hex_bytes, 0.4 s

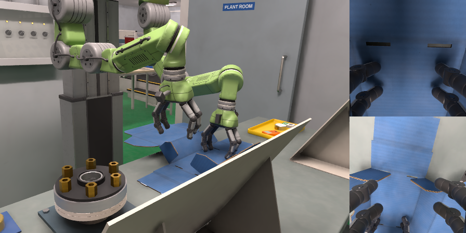R 19 249 750, 10 99 11, -88 3 47, 74, tips 18 -47 147, 18 43 147, -18 44 146, -18 -44 147. L 172 369 891, -8 99 -9, 76 0 -65, 71, tips 18 43 147, 18 -43 146, -18 -43 147, -18 43 147. Base. Camera 1269, 1 27 96, 100 -5 0

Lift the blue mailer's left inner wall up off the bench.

8E57ED8068307CD3B38598008448008007BD8008007BE8008008408008008008008008008008EA80C7FB7FA800800800800800800800800800800800800
